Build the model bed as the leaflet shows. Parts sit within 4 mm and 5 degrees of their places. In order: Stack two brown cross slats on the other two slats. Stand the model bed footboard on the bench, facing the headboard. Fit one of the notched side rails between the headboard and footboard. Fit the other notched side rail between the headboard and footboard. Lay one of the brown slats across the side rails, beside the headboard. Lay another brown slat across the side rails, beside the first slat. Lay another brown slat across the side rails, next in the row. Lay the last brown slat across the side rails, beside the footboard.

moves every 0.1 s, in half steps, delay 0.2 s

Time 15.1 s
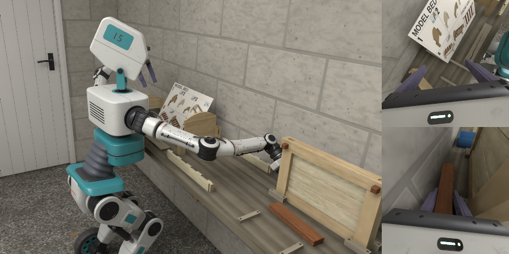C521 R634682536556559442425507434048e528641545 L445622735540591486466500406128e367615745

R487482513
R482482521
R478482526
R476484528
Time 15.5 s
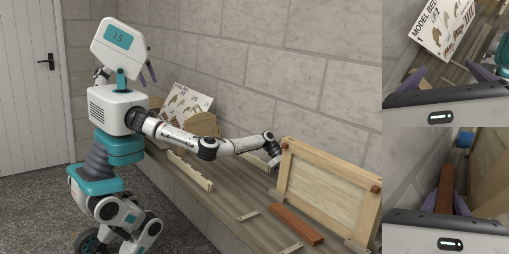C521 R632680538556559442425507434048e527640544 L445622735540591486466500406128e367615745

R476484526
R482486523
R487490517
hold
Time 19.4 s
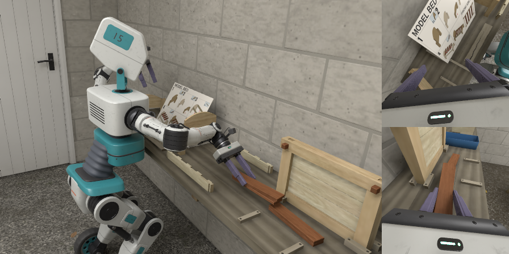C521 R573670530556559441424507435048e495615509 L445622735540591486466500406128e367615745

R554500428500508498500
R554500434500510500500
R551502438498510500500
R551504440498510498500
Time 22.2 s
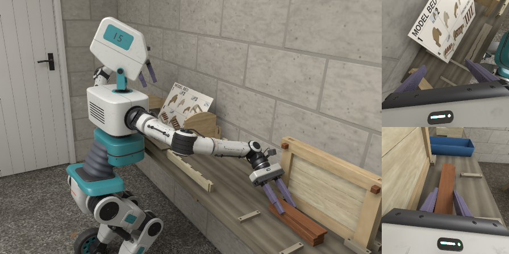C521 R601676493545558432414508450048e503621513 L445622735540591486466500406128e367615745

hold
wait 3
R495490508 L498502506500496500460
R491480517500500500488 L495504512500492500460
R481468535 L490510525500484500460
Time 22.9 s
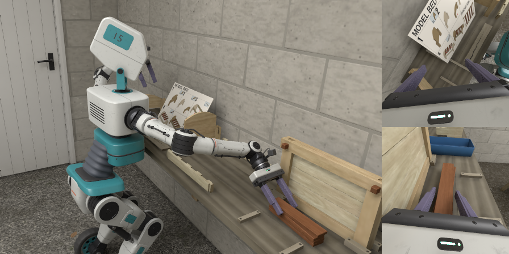C521 R601676494545558432414508450064e503621513 L445622735540591486466500406128e367615745

R474458550 L485516539500476500460
R468452568504498502500 L480524550500472500460
R465454579508498503500 L477530562500468502460
R468462592510500505500 L474534570500466502460
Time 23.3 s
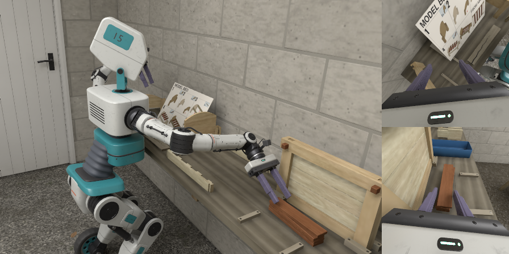C521 R597670501545558432414508450052e501619512 L443624740541591490477500403088e363616745

R472470600513500507500 L476540576500466502462
R473476604515498507500 L475546578502466502500
R476478600515496507500 L476546574502468500500
R481484583513498507500 L481534557502476500500
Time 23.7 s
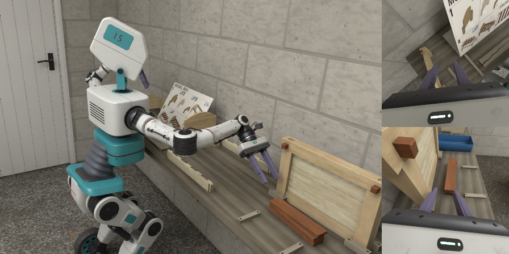C521 R590660523544565438414509449052e504621514 L437633758541591502505499400048e355620743

R485488561510500505500 L489524537500486500500
R488492551510498503500 L494518528500490500500
R488492549510498503500e520502520 L492516525500490500500e496502496
R490492543506500504500 L495514518502492500500e492498495
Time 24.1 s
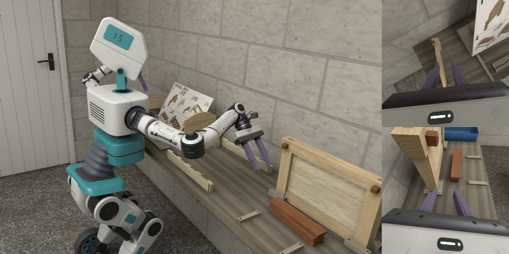C521 R585657540542573445415511449052e511626520 L434640769540591508521500402037e350622741

R495494536504500502500 L497510510502496500500
R496498528504498502500 L500504506500498500500
R494496526506498502500 L498502504500498500500
R494496528506500502500 L498504504500498500500
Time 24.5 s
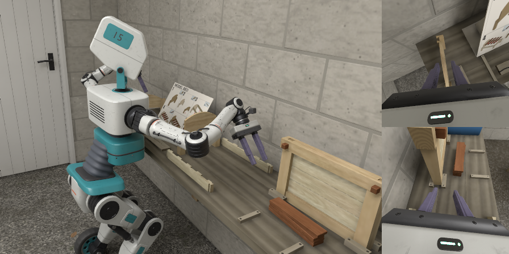C521 R584655549541576449415511448052e515627524 L433642772539591511526500403037e349622740

R494496528504500502500 L498504506500498500500
R494494528504500502500 L500504506500498500500
R493496536506500502500e505474512 L500504504
R489496565512498503500e516468525
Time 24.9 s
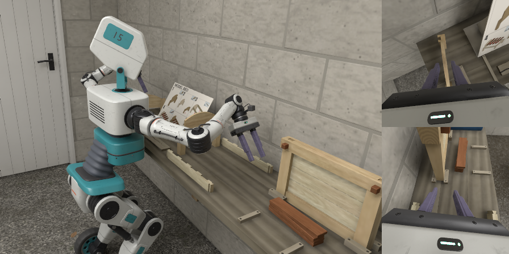C521 R582654555540578452415511448052e517623526 L432643773539591511528500404037e348622740

R484496595516496505500e527468542 L500500502
R485502609517496507500
R487508611517498509500
R489512611517498507500
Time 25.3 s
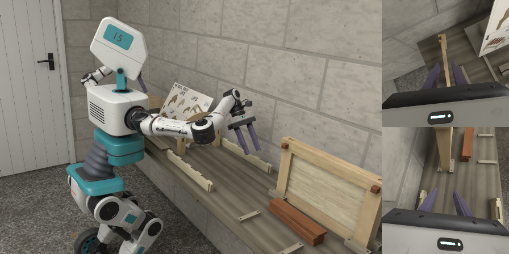C521 R579654571538583460416513448052e521617532 L432644774539591512528500404037e349623740

R491516612515496507500
R495522608514496505500
R499526604512498505500
R503528591510498505500
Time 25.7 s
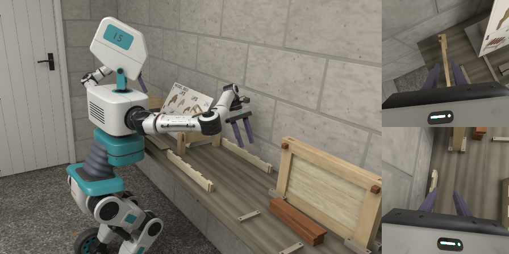C521 R577657596533590471416514448052e528613545 L432644774539591512528500404037e349623740

R504526575
R504520550504498500500
R503514532
R503506514
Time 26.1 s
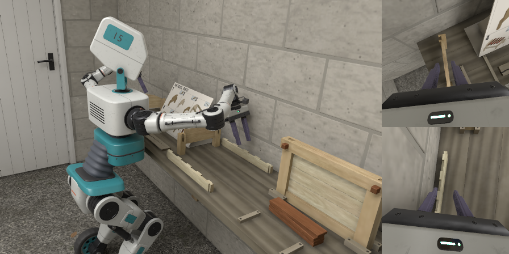C521 R577662615531592476416515448052e532613560 L432644774539591512528500404037e349623740

R502502504502500500500
hold
R500500498
hold
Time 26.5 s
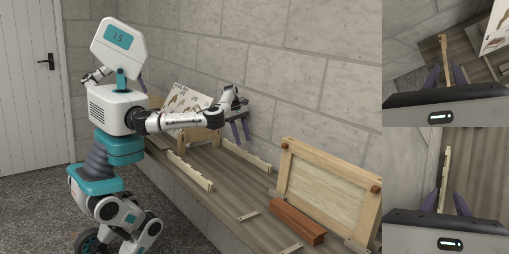C521 R578664618531592477416515448052e533613563 L432644774539591512528500404037e349623740

hold
L502508500
L504520502
L508534505
L512546505
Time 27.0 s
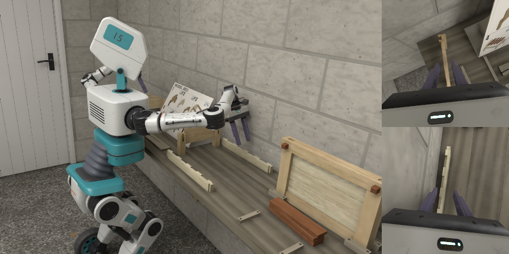C521 R578664617531592477416516448052e533613563 L432644774539591512528500404037e348623740

L514552505
L512552503
L510540501
L506526500
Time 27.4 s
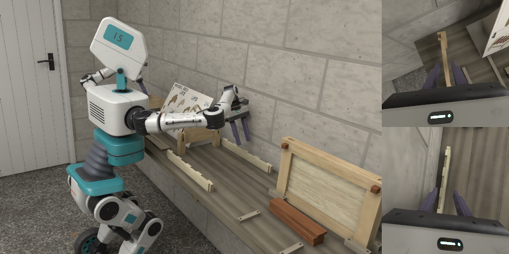C521 R578664617531592477416516448052e533613563 L435654775539591512528500404037e347625739

L504512502
L502504502
hold
L500500500500500500462
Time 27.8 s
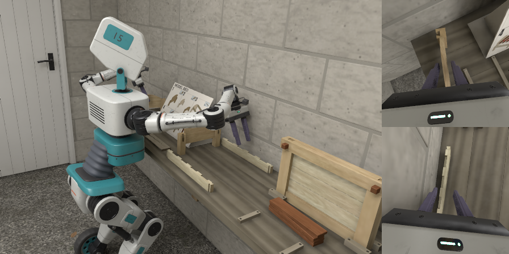C521 R578664617531592477416516448052e533613563 L436660775539591512528500404037e346626739

hold
hold
hold
hold
hold
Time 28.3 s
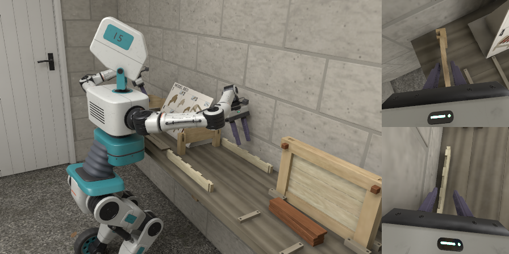C521 R578664617531592477416516448052e533613563 L436660775539591511528500404023e346626739

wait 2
R496498506
R491494511
R489496517502500500500
R486500519
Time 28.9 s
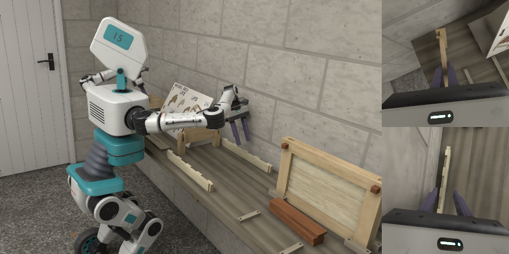C521 R578664618531592477416515448052e533613563 L436660775539591512528500404011e346626739

R488502519e499490510
R493504515502500502500e499492508
hold
R500502502
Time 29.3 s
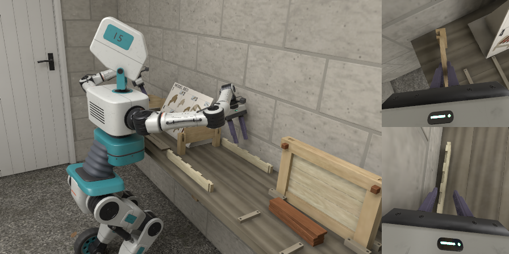C521 R575663622531593478416516448052e533612565 L436660775539591511528500404011e346626739

hold
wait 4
R504510498
R508522495
R511532491
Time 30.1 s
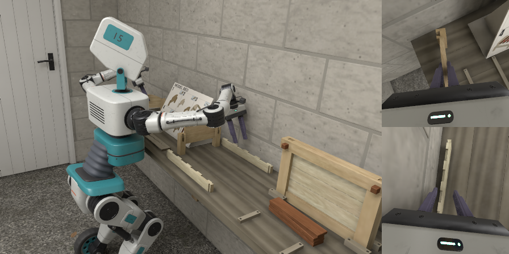C521 R575664623530593479416516448052e533612566 L436660776539591511528500404011e346626739

R513540489
R515544487
R515546487
R513542491500500498500
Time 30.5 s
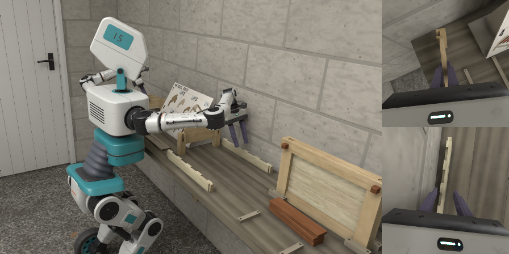C521 R577670621530593479416515448052e534615564 L436660775539591511528500404011e346626739

R513538491
R509526493
R506516497
hold
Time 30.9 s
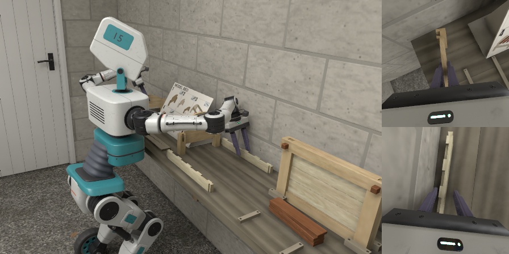C521 R580680619531593479416516448052e534619563 L436660776539591511528500404011e346626739

R500502500
R500500500500500500460
R500500500500500500460
R500500500500500500460
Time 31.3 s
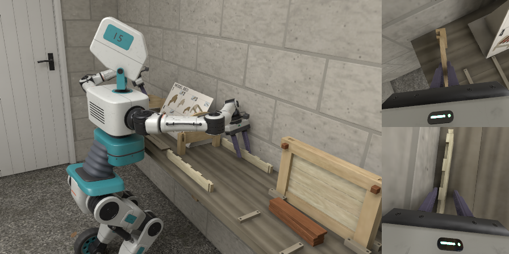C521 R581682618531593479416516448052e534619562 L436660775539591511528500404011e346626739

hold
hold
R500500500500500500469
hold
hold
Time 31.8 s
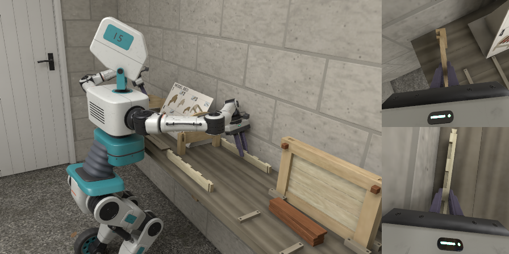C521 R581682618531593479416516448020e534619562 L436660776539591511528500404011e346626739

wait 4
R502488496 L498488498
R505476490 L496472496
R508456481 L495448490
R508438473 L493428483e514484505
R511420467 L492410479e521478508
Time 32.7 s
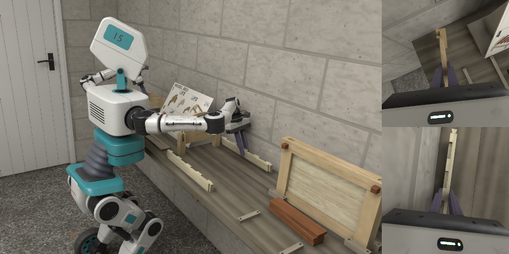C521 R581678617531593479416516448020e534619562 L436656775539591511528500404011e346625739

R513410463 L492400475
R515408459 L493396469
R515408459 L495398465
R513416463 L495410463
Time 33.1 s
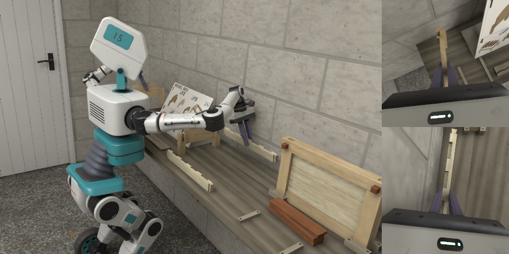C521 R584660609531593479416516448020e532613557 L434636770539591511528500404011e351622741

R513422467e488460495 L497420462e526460502
R513422467e482446497 L497428460e507446493
R513414465e478438498 L498434454e495442486
R513408461e476436502 L498448458e493452485
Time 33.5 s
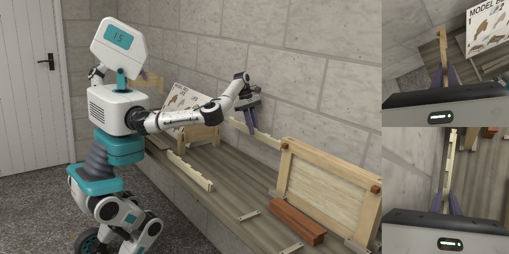C521 R587642601531593479416516448020e530606555 L433617762539591511528500404011e359614743

R513406461e473434506 L499466468e495468490
R511408465e475442512 L500482480e497482494
R504412470500496498500e479456514 L501492492
R489420483498490498500e477462508
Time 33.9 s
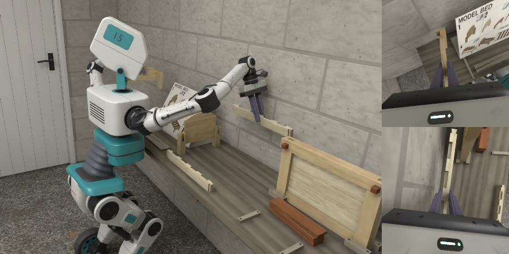C521 R590625594530593479416516448020e525592556 L433608754539591512528500404011e358604740

R472428498498482500500e474462500
R453438514498476500500e475468492
R437448529500470500500e475474484
R429452538500466500500e471472482
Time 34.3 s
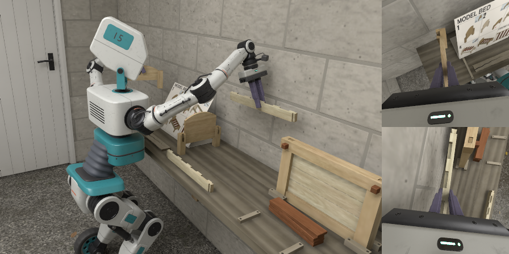C521 R586605590533593482422516440020e519583558 L433607753539591511528500404011e358603740

R424454540500466502500e465470483
R422462542500464502500e469472485
R422472542500464502500e473480484
R422488542502464500500e482492478
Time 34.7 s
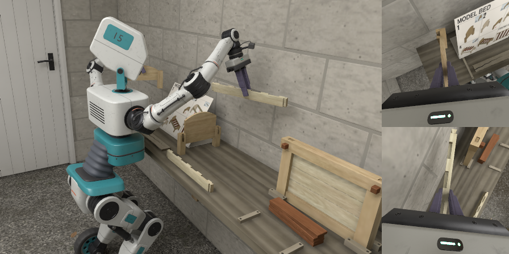C521 R570595598537592491440516422020e513576554 L433607753539591511528500404011e359603740

R420506544502464500500e490502477
R420518542500466502500
R420524542500466502500
R420528544502464502500
